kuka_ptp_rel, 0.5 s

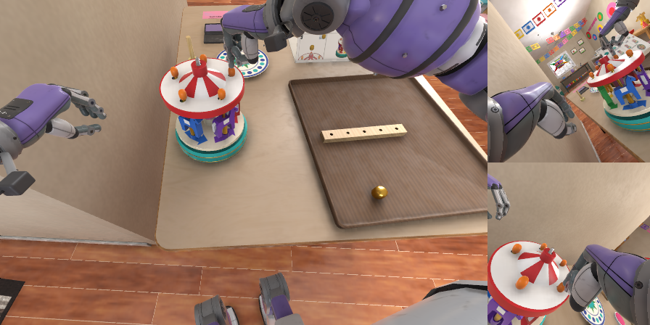R joints 97 56 -60 118 55 -55 32, 569 -126 944, 26 15 -95, 82 48 30, 0, tips 21 44 80, 17 48 125, 6 43 75, -10 40 66. L joints 81 75 -61 129 31 -30 49, 525 175 908, 43 -24 -87, -76 42 -50, 10, tips 15 -34 125, 21 -60 126, 4 -59 125, -12 -60 122. Torso joints 341. Base. Head -18 59. Camera 173 -21 1205, 49 -16 -86, -31 -95 0

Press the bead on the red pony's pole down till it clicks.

R: PTP_REL {A1 2.90, A2 -2.06, A3 1.01, A4 -1.01, A5 2.03, A6 -3.25, A7 -0.30}
L: PTP_REL {A1 -0.08, A2 0.12, A3 0.03, A4 0.10, A5 -0.12, A6 0.06, A7 0.13}
L: GRIP(10.5)
